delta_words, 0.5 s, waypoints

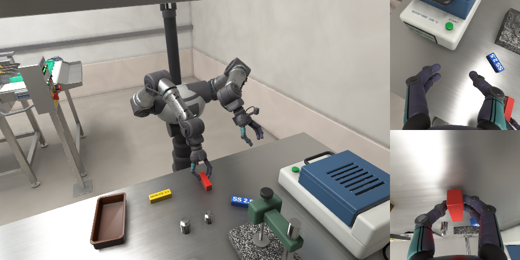R -6 570 630, 15 91 -40, 93 0 36, 15, tips 0 -13 96, 8 14 97, -8 14 97. L 172 454 670, 45 77 -45, -71 0 -70, 40, tips 0 26 96, 8 -25 97, -8 -25 97. Camera 593, -3 52 86, 100 6 0

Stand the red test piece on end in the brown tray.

R left 53 up 57 near 33 tipnear 1 ccw 21 tipleft 23 close 15t500514494i500489496m500489496 L right 0 open 1t500500500i500500500m500500500
